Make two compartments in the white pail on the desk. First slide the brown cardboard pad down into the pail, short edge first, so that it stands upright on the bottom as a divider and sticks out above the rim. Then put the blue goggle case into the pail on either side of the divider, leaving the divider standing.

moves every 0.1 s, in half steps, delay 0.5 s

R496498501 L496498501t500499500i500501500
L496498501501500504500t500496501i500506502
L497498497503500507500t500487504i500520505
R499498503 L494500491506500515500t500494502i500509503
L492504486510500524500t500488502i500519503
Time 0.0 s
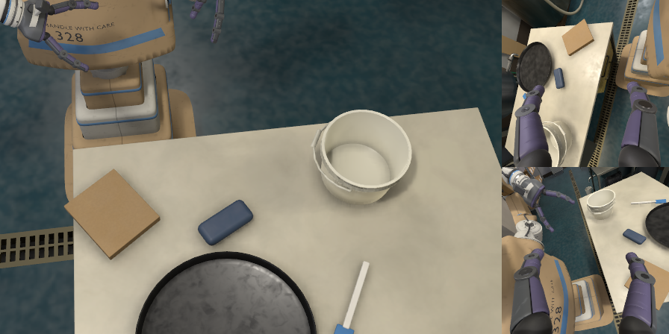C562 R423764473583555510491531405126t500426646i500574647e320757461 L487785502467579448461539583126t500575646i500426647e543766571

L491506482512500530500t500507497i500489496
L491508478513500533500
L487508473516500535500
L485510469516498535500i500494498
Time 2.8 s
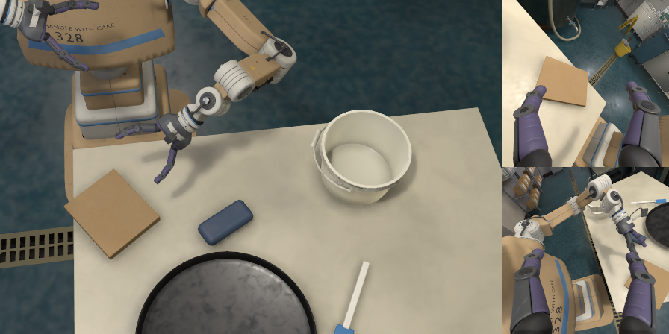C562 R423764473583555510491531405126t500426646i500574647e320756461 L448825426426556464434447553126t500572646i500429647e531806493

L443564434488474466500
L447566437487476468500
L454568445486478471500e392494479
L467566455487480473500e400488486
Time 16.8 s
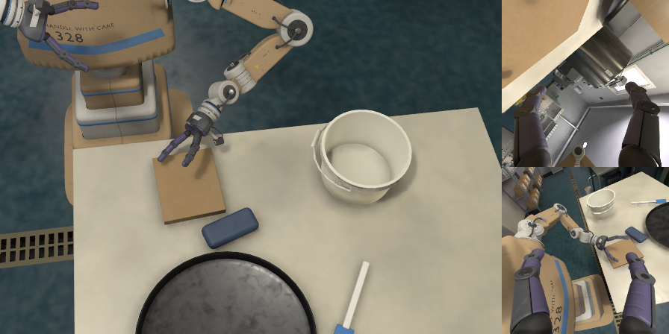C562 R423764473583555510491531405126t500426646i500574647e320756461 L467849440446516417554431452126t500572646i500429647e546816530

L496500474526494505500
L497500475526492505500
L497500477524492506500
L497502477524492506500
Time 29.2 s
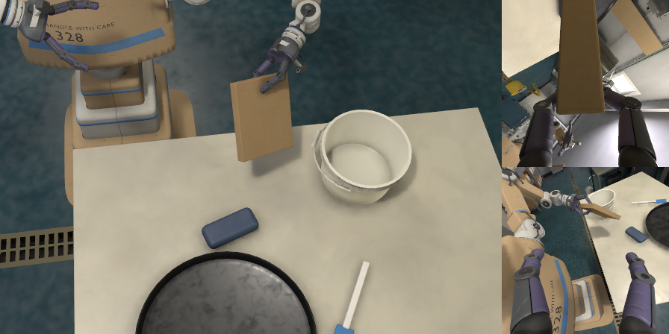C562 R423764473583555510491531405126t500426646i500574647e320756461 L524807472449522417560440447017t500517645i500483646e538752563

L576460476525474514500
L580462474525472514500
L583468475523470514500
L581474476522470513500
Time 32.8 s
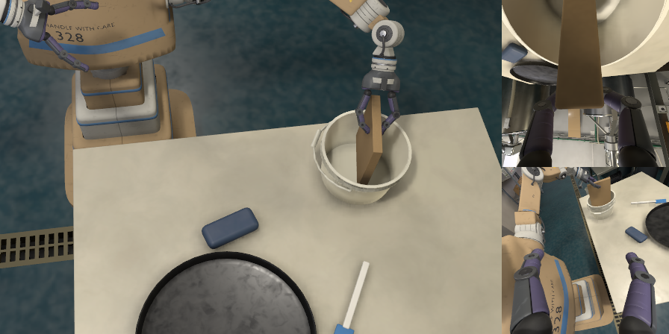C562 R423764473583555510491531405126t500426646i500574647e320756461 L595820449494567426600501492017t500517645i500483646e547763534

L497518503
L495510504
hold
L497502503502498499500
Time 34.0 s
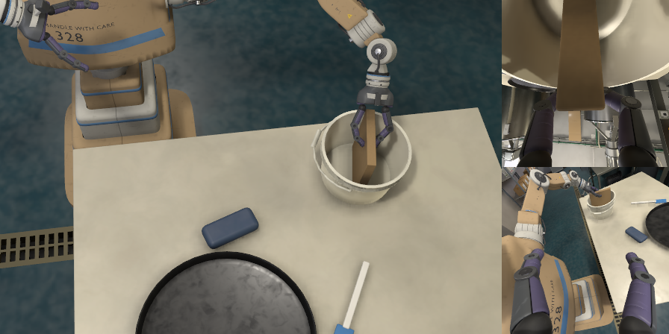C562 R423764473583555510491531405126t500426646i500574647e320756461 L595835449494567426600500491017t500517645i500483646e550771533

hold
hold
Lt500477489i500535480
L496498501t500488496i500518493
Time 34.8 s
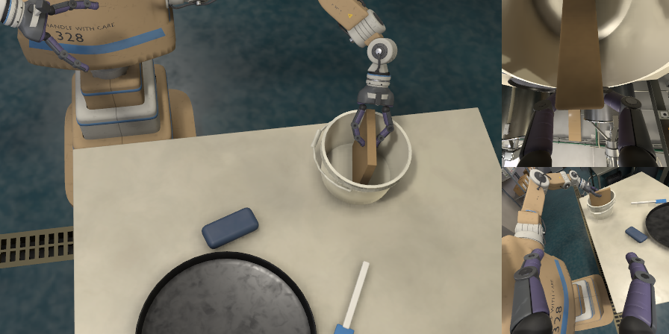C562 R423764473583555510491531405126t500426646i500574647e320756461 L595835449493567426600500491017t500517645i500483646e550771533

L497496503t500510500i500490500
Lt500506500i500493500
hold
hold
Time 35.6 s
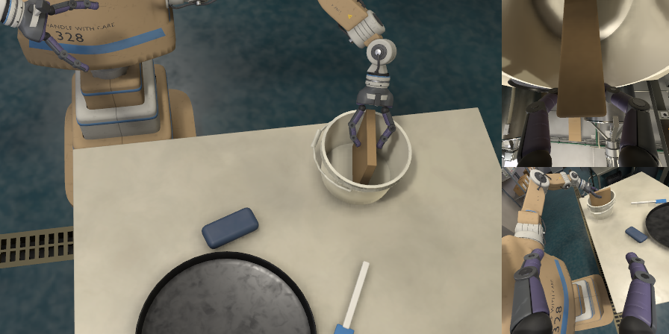C562 R423764473583555510491531405126t500426646i500574647e320756461 L595835449494567426600500491041t500529646i500472647e550772533

L496418532t500507500
L486428523497502503500
L471446507495504509500
L453466491491506514500
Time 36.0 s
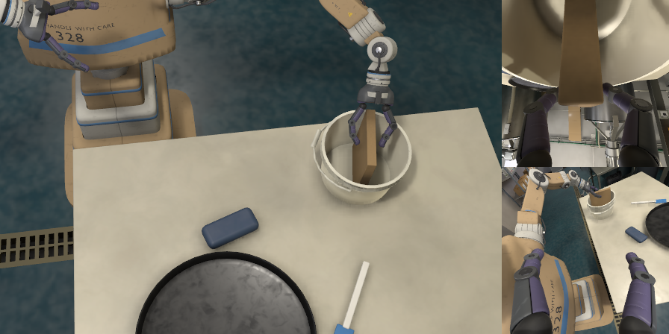C562 R423764473583555510491531405126t500426646i500574647e320756461 L595833451494567426600500491056t500537646i500465647e549771534

L437480482486506519500
L415490482481508523500
L397492485476510527500
L389494486475512529500
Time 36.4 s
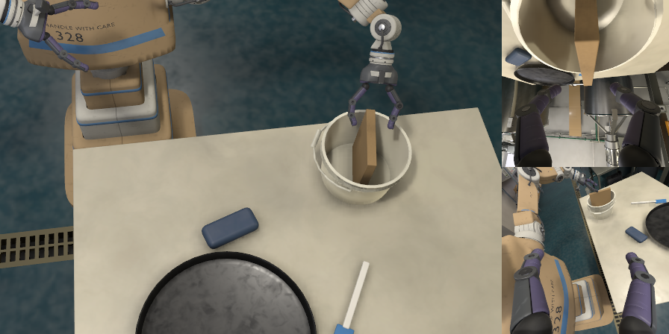C562 R423764473583555510491531405126t500426646i500574647e320756461 L594818455493566425600501491077t500547646i500453647e547762540

L389498486475512529500e509528527
L391502481475512529500e512534513
L392504477475512529500
L393508470477512529500
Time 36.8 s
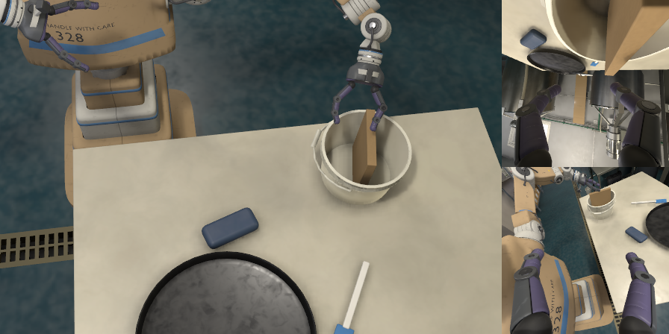C562 R423764473583555510491531405126t500426646i500574647e320756461 L580815452481556419598514486078t500548646i500453647e547761545

L393512463477510529500
L399512459480508525500
L402512453483508522500
L405518446489506515500
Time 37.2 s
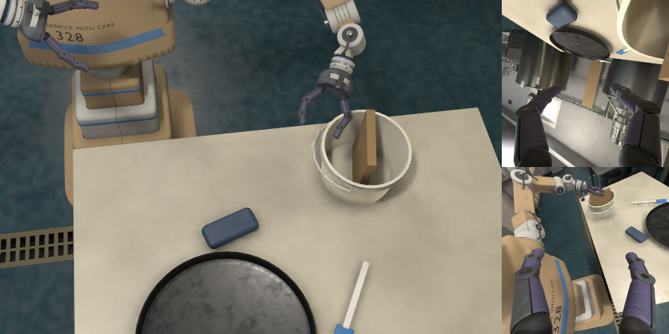C562 R423764473583555510491531405126t500426646i500574647e320756461 L557815448465535413592530475078t500548646i500453647e548765552

L409522440494504511500
L416528435498500505500
L423534432504496499500
L427542426511494489500
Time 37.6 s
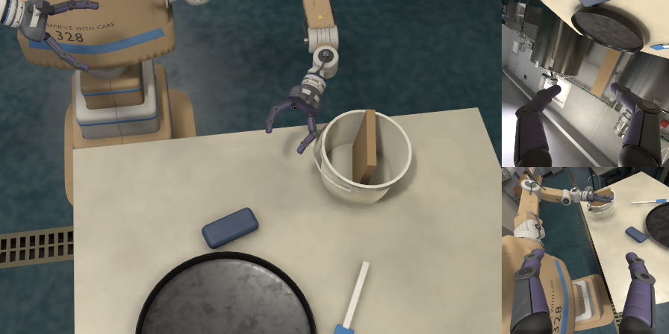C562 R423764473583555510491531405126t500426646i500574647e320756461 L536817439455514412583542464078t500548646i500453647e551777550

L433546425517492483500
L445548432523490476500
L452550435526490472500
L464550441527488470500
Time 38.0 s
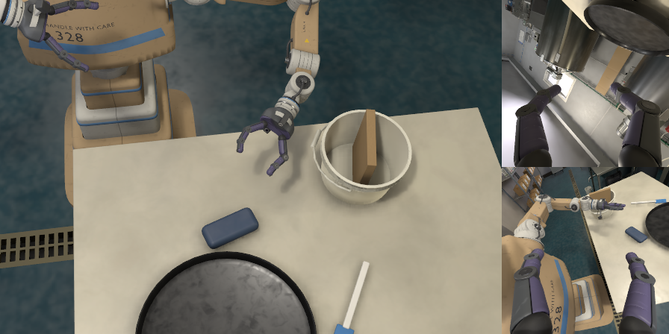C562 R423764473583555510491531405126t500426646i500574647e320756461 L518822426452507413579546460078t500548646i500453647e552798545

L471548449527486470500
L475546454527486470500
L479546459527488470500
L482546462527488470500
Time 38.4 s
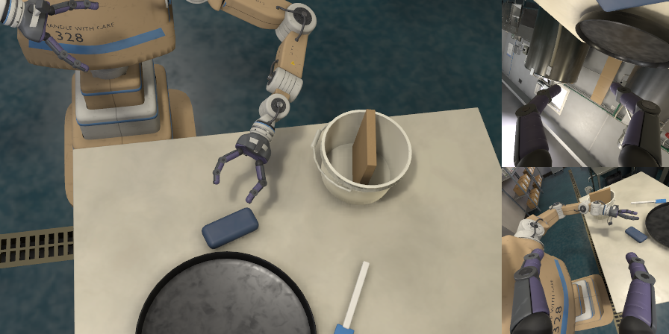C562 R423764473583555510491531405126t500426646i500574647e320756461 L506833411459522412586540470078t500548646i500453647e547814530

L486548465527488470500
L488546470524488473500
L490542476521488477500
L493530483514492481500
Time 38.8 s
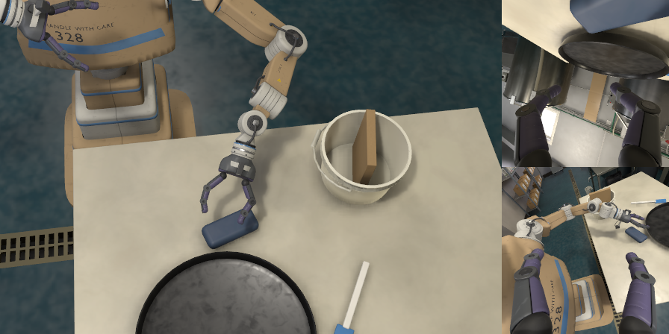C562 R423764473583555510491531405126t500426646i500574647e320756461 L500844400473545415595526484078t500548646i500453647e540818514

L496516491508496488500
L499510496506496493500
L499510498506496493500
L497506499
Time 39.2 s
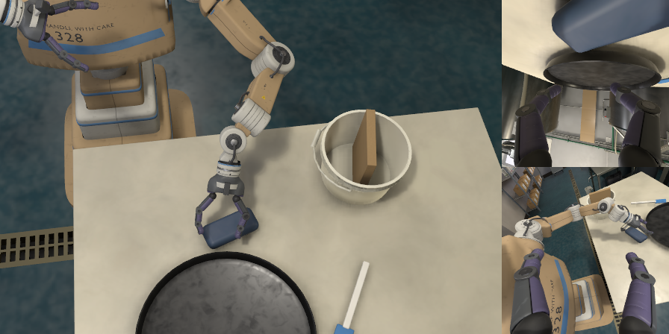C562 R423764473583555510491531405126t500426646i500574647e320756461 L499855393490563423599509494078t500548646i500453647e531817499

hold
hold
hold
hold
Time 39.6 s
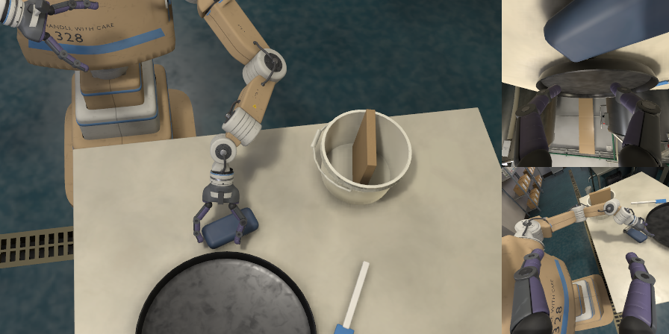C562 R423764473583555510491531405126t500426646i500574647e320756461 L498859390498568427600502498078t500548646i500453647e525816492

hold
L503496501
hold
hold
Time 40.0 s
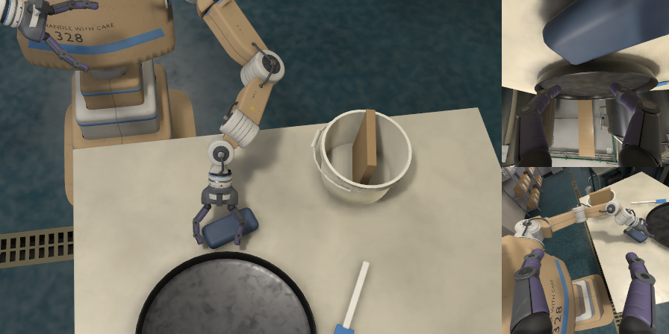C562 R423764473583555510491531405126t500426646i500574647e320756461 L498860390499569428600500499078t500548646i500453647e524816491

hold
L498520505
L498542505
L498548505
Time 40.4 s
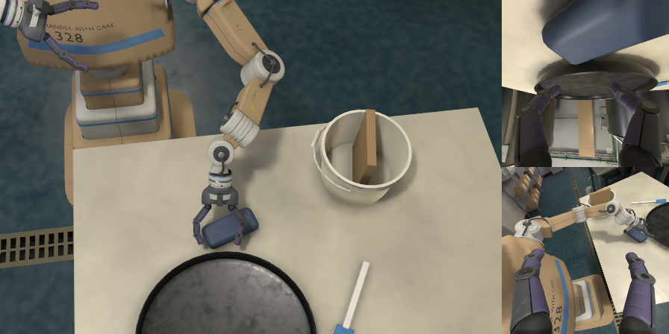C562 R423764473583555510491531405126t500426646i500574647e320756461 L499860390499569428600500499078t500548646i500453647e524816491

L500536504
L501526508
L503518514500496500500
L513508527500490500500
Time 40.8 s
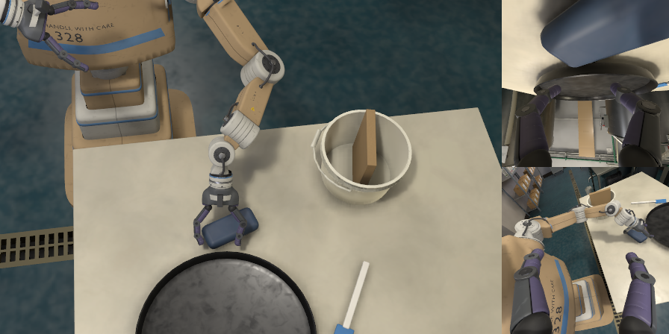C562 R423764473583555510491531405126t500426646i500574647e320756461 L499863390499569428600500499078t500548646i500453647e524816491

L526500539498482501500
L540498551500474500500
L548498556500466500500
L553496556500464500500
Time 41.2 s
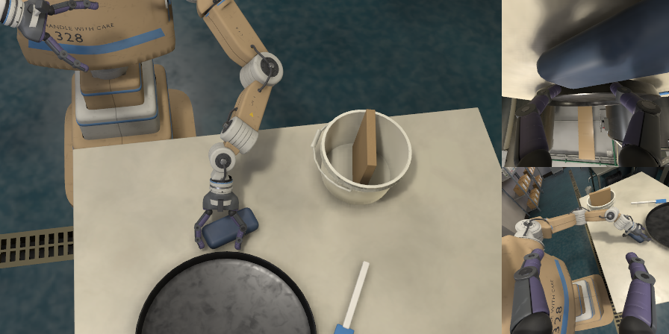C562 R423764473583555510491531405126t500426646i500574647e320756461 L499871391499569428600500499078t500548646i500453647e523820493

L553498556500464500500
L551498557500466500500e515502522
L547496552502468499500
L538496541501474497500
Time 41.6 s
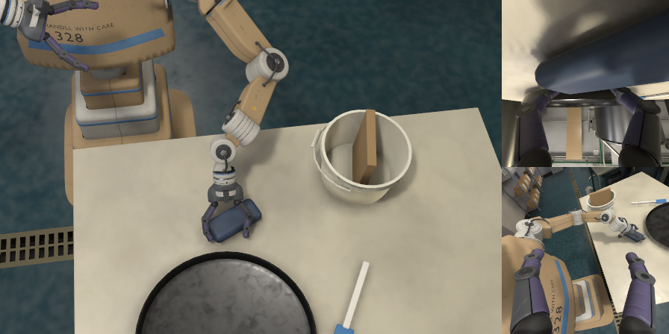C562 R423764473583555510491531405126t500426646i500574647e320756461 L505872399510569428599500514078t500548646i500453647e527822499

L528496532499480498500
L518498523500486500500
L513496516500490500500
L506498510
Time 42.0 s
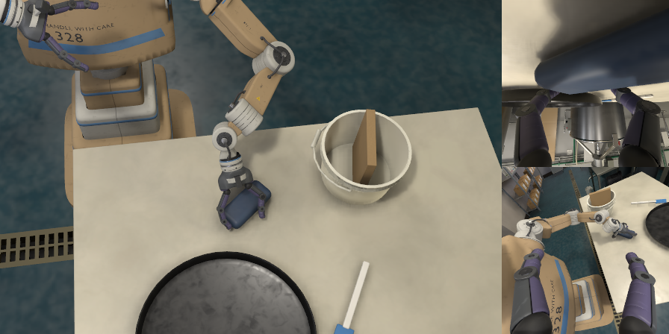C562 R423764473583555510491531405126t500426646i500574647e320756461 L516872411526569432593501537078t500548646i500453647e532824505

L501498504502498499500
hold
hold
L499466498
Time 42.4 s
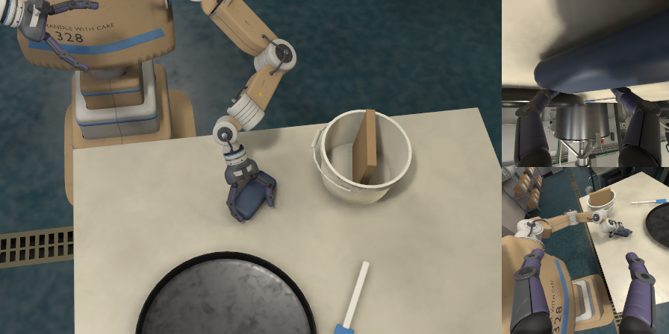C562 R423764473583555510491531405126t500426646i500574647e320756461 L522872417535569436587501549078t500548646i500453647e533825508

L501440493500502500500t500506500i500495500
L501436491503512501500t500508500i500492500
L499448492507522501500
L493464492507530501500
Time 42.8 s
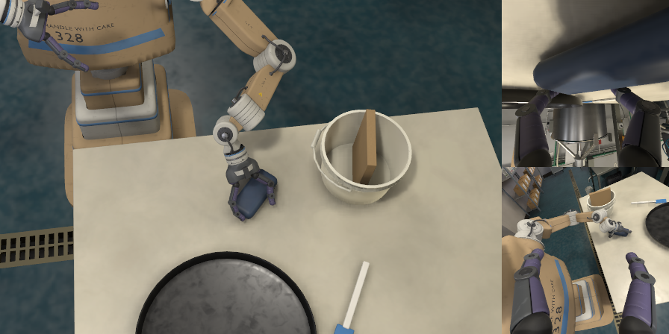C562 R423764473583555510491531405126t500426646i500574647e320756461 L523872418536569437586500550078t500548646i500453647e533825508

L490474491507536501500
L489482494507540501500
L488482498506540500500
L488484503506540500500
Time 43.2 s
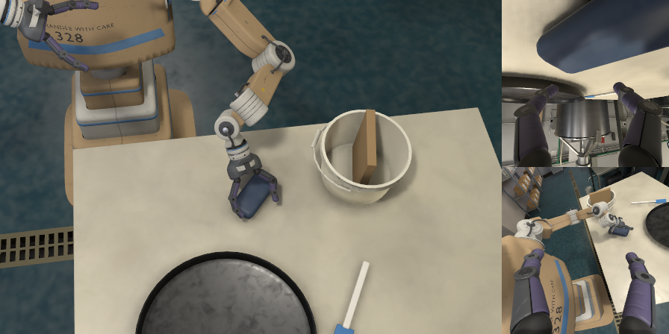C562 R423764473583555510491531405126t500426646i500574647e320756461 L523863416533570436589500545090t500554646i500447647e532824505

L490488506504540500500
L491492510504540500500
L491494514504540500500
L492494518504540500500
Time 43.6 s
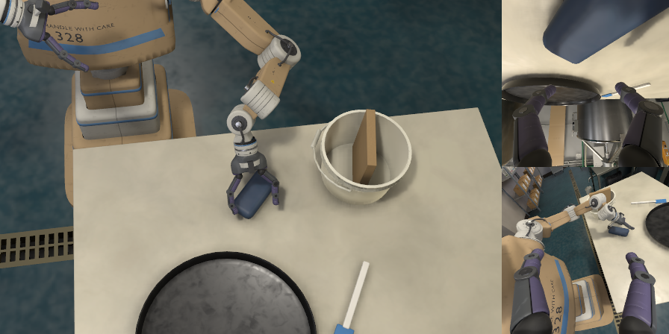C562 R423764473583555510491531405126t500426646i500574647e320756461 L521858414515573434598499521094t500556646i500445647e535819506

L493496520503540501500
L493500520503540501500
L493502520503540501500
L494504517503538501500
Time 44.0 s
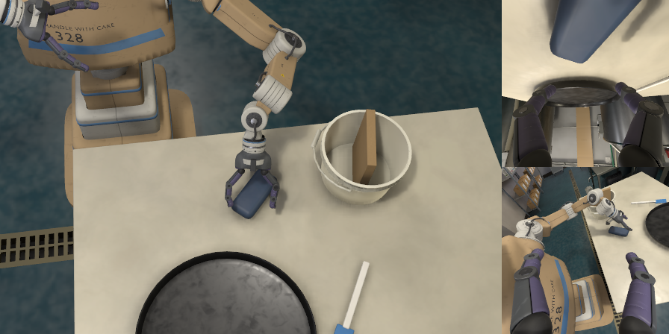C562 R423764473583555510491531405126t500426646i500574647e320756461 L519857415497576435600498493094t500556646i500445647e539816509

L497506514501534502500
L497506510501526502500
L498504505501516502500
L496500501500508500500
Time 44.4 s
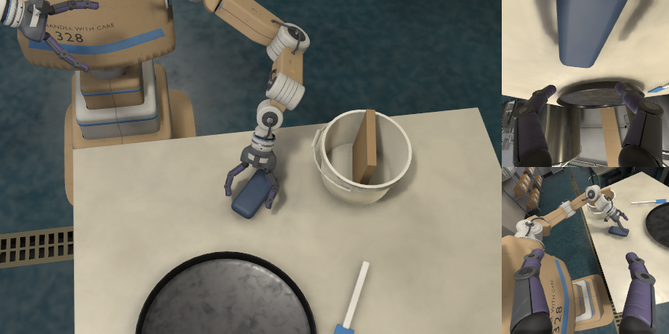C562 R423764473583555510491531405126t500426646i500574647e320756461 L517857419479577440594499465094t500556646i500445647e541814512

L496498501
hold
hold
L495520498502500499500t500493500i500505500
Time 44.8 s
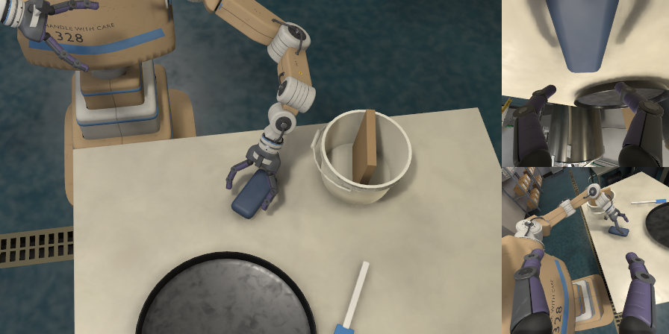C562 R423764473583555510491531405126t500426646i500574647e320756461 L516859421466578447584500446094t500556646i500445647e541812511

L491542495
L491550493i500505500
L491542495i500504500
L494530496
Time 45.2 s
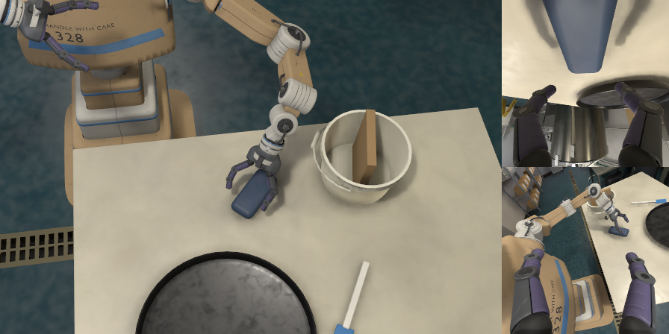C562 R423764473583555510491531405126t500426646i500574647e320756461 L516859421465578448583500444094t500556646i500445647e541812510

L496522500t500502500i500501500
L496516500t500499500i500506500
L496514500t500499500i500501500
L496508500t500497500i500505500
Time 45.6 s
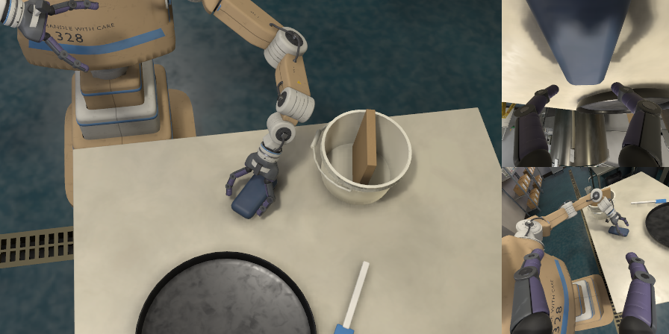C562 R423764473583555510491531405126t500426646i500574647e320756461 L515868420465578449583500444082t500549646i500450646e539814509

Lt500499500i500498500
hold
Lt500497500i500505500
Lt500496500i500505500
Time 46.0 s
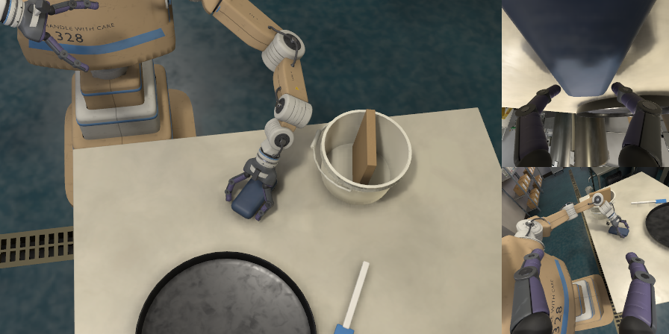C562 R423764473583555510491531405126t500426646i500574647e320756461 L515873419465578448583500444078t500549646i500454646e538817509

Lt500496500i500505500
Lt500495500i500505500
Lt500495500i500505500
Lt500499500i500502500
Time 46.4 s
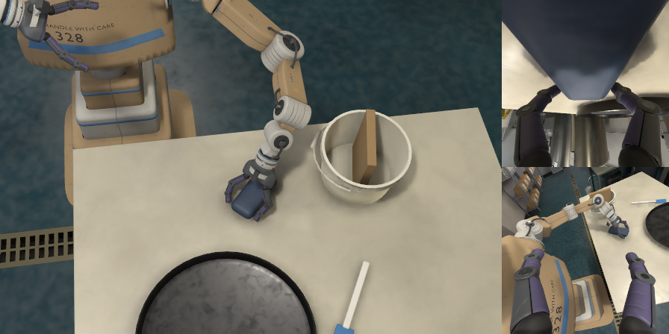C562 R423764473583555510491531405126t500426646i500574647e320756461 L514874419465578448583500444077t500547646i500454647e538818509

L499496503t500498500i500505500
hold
Lt500497500
Lt500496500
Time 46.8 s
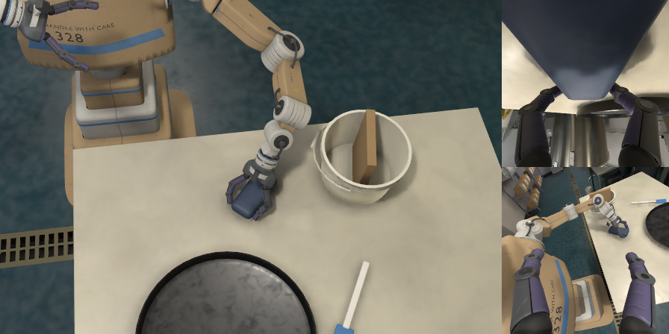C562 R423764473583555510491531405126t500426646i500574647e320756461 L514874419465578448583500444067t500543646i500459647e538818509

hold
hold
L500474504498498501500
L504452509494498502500
L509436516493498505500
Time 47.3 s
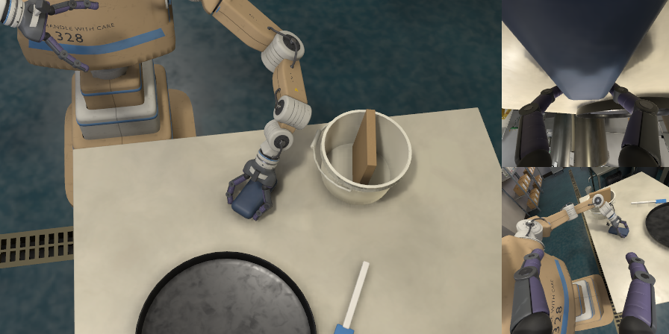C562 R423764473583555510491531405126t500426646i500574647e320756461 L514874419465578448583500444067t500543646i500460647e538818509

L513432523493500505500
L518432529491500506500
L522436539491502506500
L526444543491502506500
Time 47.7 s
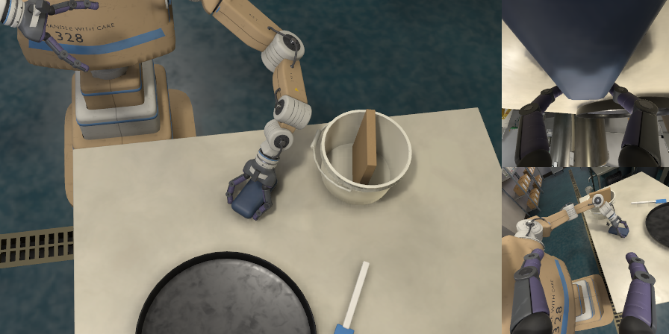C562 R423764473583555510491531405126t500426646i500574647e320756461 L515872419465578448583500444067t500542646i500459647e538817509

L529448546493500505500
L532456552495500504500
L533462556495500504500
L537472560
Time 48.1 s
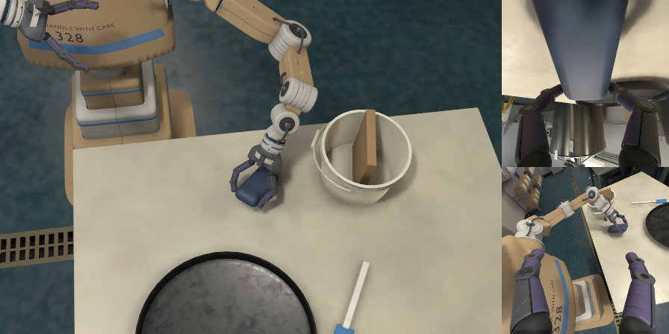C562 R423764473583555510491531405126t500426646i500574647e320756461 L517859423463574443584500445067t500542646i500459647e543813516

L540480562
L540490562
L536496557
L527500545
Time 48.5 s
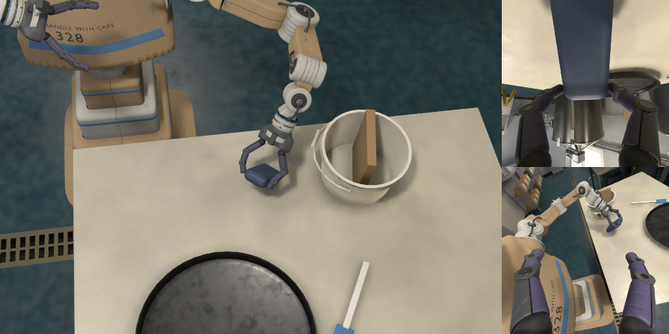C562 R423764473583555510491531405126t500426646i500574647e320756461 L524849432461570440584499445067t500542646i500459647e549808528

L515500533
L507500519
hold
hold
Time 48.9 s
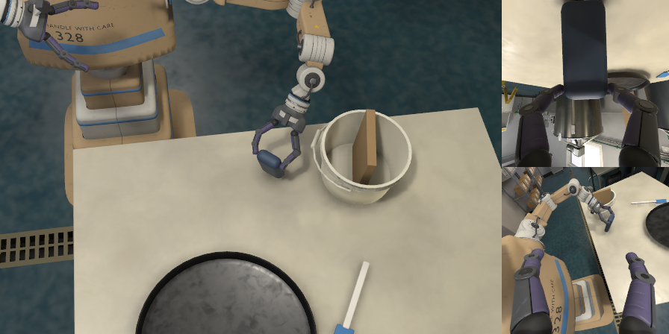C562 R423764473583555510491531405126t500426646i500574647e320756461 L532845444460568439584500445067t500542646i500459647e552797542

L497470503t500494500i500509499
L499440503500498500500t500485498i500522496
L503412503503486501500t500475495i500536490
L509398505507474501500t500471493i500542486
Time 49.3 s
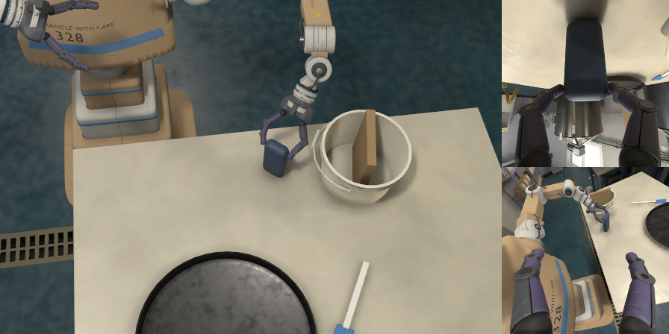C562 R423764473583555510491531405126t500426646i500574647e320756461 L536845451460569439583500445067t500542646i500459647e552783548

L514396507507466501500t500470492i500543485
L521406504505464502500i500543486
L528420506505462502500
L533428506504462500500
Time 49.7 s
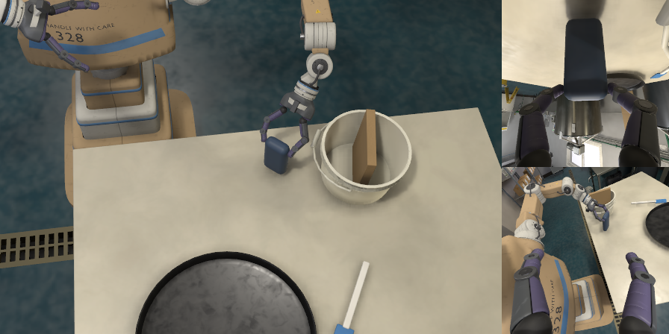C562 R423764473583555510491531405126t500426646i500574647e320756461 L536840451460568439584500445065t500542646i500460647e552781549

L533436508504462500500
L535442507504462500500
L540446508502462499500
L542452507502462499500
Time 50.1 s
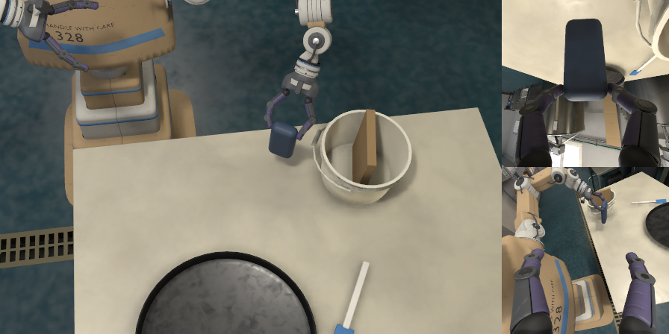C562 R423764473583555510491531405126t500426646i500574647e320756461 L540821451473571434594503465063t500540646i500461646e549771553

L542460509501462497500
L545466510501462497500
L548472511499462496500
L552476511497460497500
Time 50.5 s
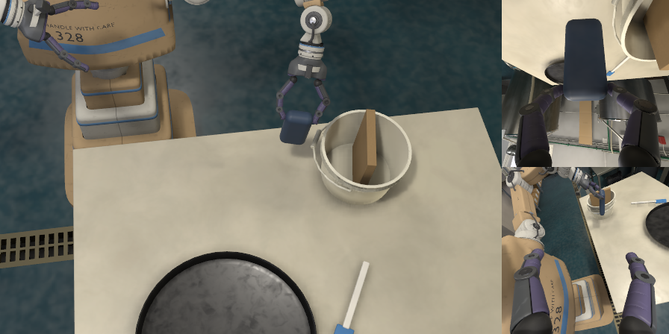C562 R423764473583555510491531405126t500426646i500574647e320756461 L547808452491573432600505492063t500540646i500461646e546762555

L555486513496462495500
L554494511498462494500
L554502511498464494500
L551508510495468493500
